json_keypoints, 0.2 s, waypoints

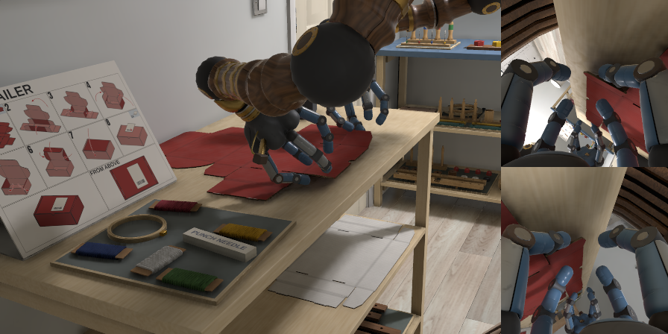R 456 -197 55, -52 47 -71, -43 58 70, 60, tips 0 -40 179, 39 0 179, 0 39 179, -39 0 179. L 440 136 55, -47 -52 -71, 37 61 -70, 60, tips 0 40 179, 39 0 179, 0 -39 179, -39 0 179. Base. Camera -83 1254 485, 49 -81 -33, -86 -51 -5
{"right": {"points": [519.0, -253.7, 140.5, 473.2, -220.0, 27.6, 439.2, -174.1, 83.2], "thumb": [0.0, -40.0, 178.6], "index": [39.3, 0.0, 178.9], "middle": [0.0, 39.3, 178.9], "ring": [-39.3, 0.0, 178.9]}, "left": {"points": [496.7, 198.6, 139.9, 454.9, 160.3, 26.9, 425.4, 111.2, 82.7], "thumb": [0.0, 40.2, 178.9], "index": [39.4, 0.0, 178.6], "middle": [0.0, -39.4, 178.6], "ring": [-39.3, 0.0, 178.6]}, "base": [0.0, 0.0, 0.000]}

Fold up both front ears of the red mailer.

{"right": {"points": [518.1, -248.9, 150.8, 472.2, -215.0, 37.9, 438.3, -169.1, 93.7], "thumb": [0.0, -39.2, 178.7], "index": [39.6, 0.0, 179.1], "middle": [0.0, 39.6, 179.1], "ring": [-39.6, 0.0, 179.1]}, "left": {"points": [496.7, 193.7, 149.3, 454.9, 155.2, 36.3, 425.5, 106.2, 92.1], "thumb": [0.0, 39.0, 178.0], "index": [39.7, 0.0, 178.7], "middle": [0.0, -39.6, 178.7], "ring": [-39.6, 0.0, 178.7]}, "base": [0.1, 0.0, 0.000]}
